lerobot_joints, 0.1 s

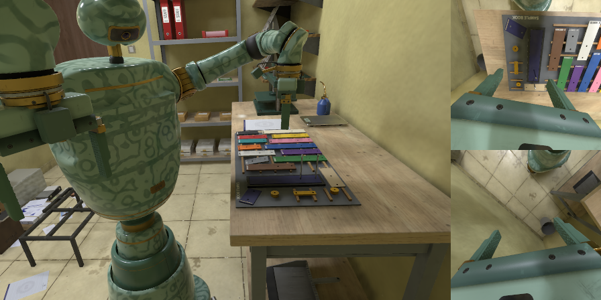R joints 134 67 -100 113 164 -135 99, 386 -334 283, 0 0 -100, 0 100 0, 110. L joints 127 43 -107 97 149 -112 109, 481 224 240, -1 0 -100, -36 93 1, 90. Torso joints 335. Base. Camera 753 -461 463, -53 75 -40, 82 56 -5
{"right_j1.pos": 134.4, "right_j2.pos": 67.5, "right_j3.pos": -100.3, "right_j4.pos": 113.4, "right_j5.pos": 163.8, "right_j6.pos": -135.4, "right_j7.pos": 98.7, "right_grip.pos": 100, "left_j1.pos": 127.2, "left_j2.pos": 42.7, "left_j3.pos": -107.3, "left_j4.pos": 97.3, "left_j5.pos": 148.8, "left_j6.pos": -111.7, "left_j7.pos": 108.8, "left_grip.pos": 82, "t1.pos": 334.9, "forward.pos": 0.0, "left.pos": 0.0, "turn_left.pos": 0.0}

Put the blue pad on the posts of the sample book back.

{"right_j1.pos": 134.4, "right_j2.pos": 67.5, "right_j3.pos": -100.4, "right_j4.pos": 113.4, "right_j5.pos": 163.8, "right_j6.pos": -135.4, "right_j7.pos": 98.7, "right_grip.pos": 100, "left_j1.pos": 123.4, "left_j2.pos": 45.2, "left_j3.pos": -108.6, "left_j4.pos": 92.8, "left_j5.pos": 144.2, "left_j6.pos": -109.9, "left_j7.pos": 107.3, "left_grip.pos": 82, "t1.pos": 334.9, "forward.pos": 0.1, "left.pos": 0.0, "turn_left.pos": 0.0}
